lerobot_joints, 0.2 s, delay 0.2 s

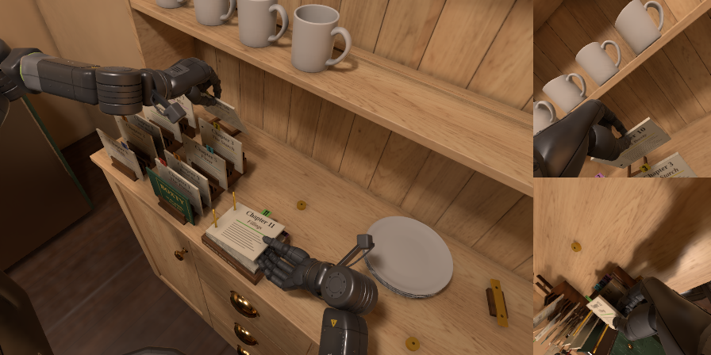R joints 49 35 -44 91 -83 75 -66, 480 -44 84, -15 99 -3, 15 -1 -99, 5, tips 15 35 125, 21 56 126, 5 54 124, -13 51 122, -27 52 109. L joints 105 54 -88 120 36 -80 79, 550 227 278, 52 8 -85, -84 -14 -53, 0, tips 16 -40 124, 17 -55 125, 6 -45 62, -10 -43 56, -22 -42 51. Torso joints 304. Base. Camera 219 -300 726, 45 47 -76, 75 -66 3
{"right_j1.pos": 48.6, "right_j2.pos": 35.2, "right_j3.pos": -43.8, "right_j4.pos": 90.8, "right_j5.pos": -83.1, "right_j6.pos": 74.5, "right_j7.pos": -66.4, "right_grip.pos": 5, "right_thumb_x.pos": 14.8, "right_thumb_y.pos": 34.5, "right_thumb_z.pos": 124.6, "right_index_x.pos": 20.6, "right_index_y.pos": 55.9, "right_index_z.pos": 125.6, "right_middle_x.pos": 4.5, "right_middle_y.pos": 53.7, "right_middle_z.pos": 123.9, "right_ring_x.pos": -13.0, "right_ring_y.pos": 50.6, "right_ring_z.pos": 121.9, "right_little_x.pos": -27.1, "right_little_y.pos": 52.5, "right_little_z.pos": 108.9, "left_j1.pos": 104.6, "left_j2.pos": 54.4, "left_j3.pos": -88.2, "left_j4.pos": 120.3, "left_j5.pos": 35.7, "left_j6.pos": -79.6, "left_j7.pos": 78.6, "left_grip.pos": 0, "left_thumb_x.pos": 15.9, "left_thumb_y.pos": -39.8, "left_thumb_z.pos": 123.5, "left_index_x.pos": 16.6, "left_index_y.pos": -54.8, "left_index_z.pos": 124.6, "left_middle_x.pos": 6.5, "left_middle_y.pos": -45.0, "left_middle_z.pos": 62.5, "left_ring_x.pos": -10.3, "left_ring_y.pos": -43.2, "left_ring_z.pos": 55.7, "left_little_x.pos": -22.0, "left_little_y.pos": -41.7, "left_little_z.pos": 50.9, "t1.pos": 303.9, "forward.pos": 0.0, "left.pos": 0.0, "turn_left.pos": 0.0}

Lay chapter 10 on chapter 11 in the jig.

{"right_j1.pos": 47.3, "right_j2.pos": 38.3, "right_j3.pos": -41.5, "right_j4.pos": 91.7, "right_j5.pos": -82.2, "right_j6.pos": 73.8, "right_j7.pos": -71.2, "right_grip.pos": 20, "right_thumb_x.pos": 14.7, "right_thumb_y.pos": 28.8, "right_thumb_z.pos": 124.6, "right_index_x.pos": 20.6, "right_index_y.pos": 64.8, "right_index_z.pos": 125.7, "right_middle_x.pos": 4.5, "right_middle_y.pos": 63.0, "right_middle_z.pos": 124.9, "right_ring_x.pos": -12.9, "right_ring_y.pos": 64.9, "right_ring_z.pos": 121.8, "right_little_x.pos": -27.1, "right_little_y.pos": 63.1, "right_little_z.pos": 108.9, "left_j1.pos": 112.3, "left_j2.pos": 40.8, "left_j3.pos": -84.5, "left_j4.pos": 116.0, "left_j5.pos": 52.5, "left_j6.pos": -93.6, "left_j7.pos": 81.2, "left_grip.pos": 0, "left_thumb_x.pos": 18.0, "left_thumb_y.pos": -50.9, "left_thumb_z.pos": 119.5, "left_index_x.pos": 18.2, "left_index_y.pos": -44.1, "left_index_z.pos": 120.6, "left_middle_x.pos": 6.5, "left_middle_y.pos": -45.0, "left_middle_z.pos": 62.3, "left_ring_x.pos": -10.7, "left_ring_y.pos": -42.8, "left_ring_z.pos": 55.2, "left_little_x.pos": -21.2, "left_little_y.pos": -40.8, "left_little_z.pos": 51.4, "t1.pos": 303.1, "forward.pos": 0.0, "left.pos": 0.1, "turn_left.pos": 0.0}
